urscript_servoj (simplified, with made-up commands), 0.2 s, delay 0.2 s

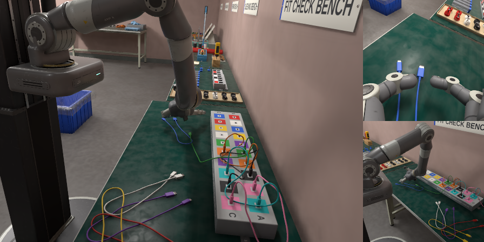R joints 3 64 27 109 45 42 -89, 407 378 802, -33 75 -57, 84 51 19, 22, tips 0 -23 158, 30 124 158, 0 22 160, -30 125 157. Torso joints 786. Base. Camera 689 -799 1280, -20 90 -39, 97 24 6
servoj([0.0592, 1.1253, 0.4783, 1.9089, 0.7838, 0.7345, -1.5570])
rq_move(218)
set_thumb([0.000, -0.023, 0.158])
set_index([0.030, 0.124, 0.158])
set_middle([0.000, 0.022, 0.160])
set_ring([-0.030, 0.125, 0.157])
set_torso([0.786])
set_base([0.000, 0.000, 0.0000])

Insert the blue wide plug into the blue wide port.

servoj([0.0561, 1.1766, 0.4694, 1.8686, 0.7615, 0.7685, -1.5542])
rq_move(217)
set_thumb([0.000, -0.024, 0.158])
set_index([0.030, 0.125, 0.157])
set_base([0.000, 0.000, 0.0003])
